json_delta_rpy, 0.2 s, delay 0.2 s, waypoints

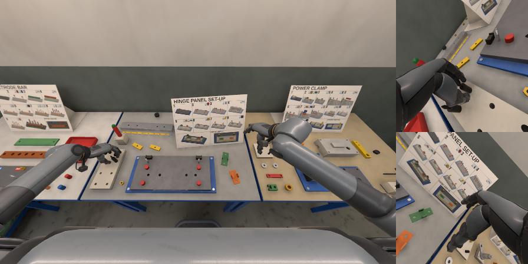R 481 -264 190, 0 -1 -100, 97 26 -1, 96, tips 17 -13 122, 29 106 123, 6 107 125, -18 107 121. L 453 464 61, 0 0 -100, -86 51 0, 29, tips 16 -23 124, 26 -69 125, 6 -69 125, -13 -40 66. Base. Head 0 52. Camera 125 0 714, 61 0 -79, 0 -100 0

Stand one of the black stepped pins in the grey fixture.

{"right": {"position": {"x": -0.4, "y": -0.5, "z": 0.1}, "rotation": {"roll": 0.0, "pitch": -0.1, "yaw": 0.1}, "thumb": {"thumb_x": -0.1, "thumb_y": 0.1, "thumb_z": 0.0}, "index": {"index_x": 0.0, "index_y": -0.1, "index_z": 0.0}, "middle": {"middle_x": 0.0, "middle_y": -0.1, "middle_z": 0.0}, "ring": {"ring_x": 0.0, "ring_y": -0.2, "ring_z": 0.1}}, "left": {"position": {"x": 0.0, "y": 0.0, "z": -1.2}, "rotation": {"roll": 0.1, "pitch": -0.1, "yaw": 0.0}, "grip": 0.14, "thumb": {"thumb_x": 0.0, "thumb_y": -7.9, "thumb_z": 0.0}, "index": {"index_x": -1.4, "index_y": 9.8, "index_z": 0.0}, "middle": {"middle_x": 0.0, "middle_y": 8.4, "middle_z": 0.0}, "ring": {"ring_x": -0.2, "ring_y": 0.1, "ring_z": -0.3}}, "base": {"forward": 0.1, "left": 0.0, "turn_left": 0.0}}
